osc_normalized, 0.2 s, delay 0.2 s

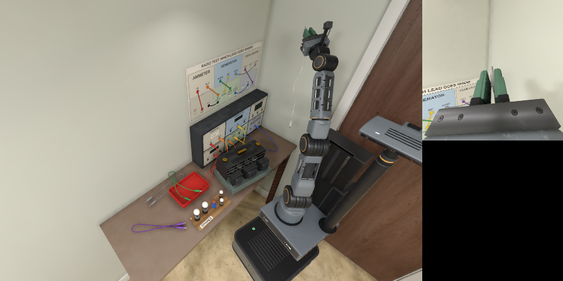R -149 -365 769, -35 -87 34, -87 44 23, 11. Base. Camera 747 252 1039, -39 -62 -68, -85 53 1

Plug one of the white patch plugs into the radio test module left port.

[0.000, 0.000, 0.000, 0.000, 0.000, 0.000, 1.00, 0.001, 0.000, -0.001]
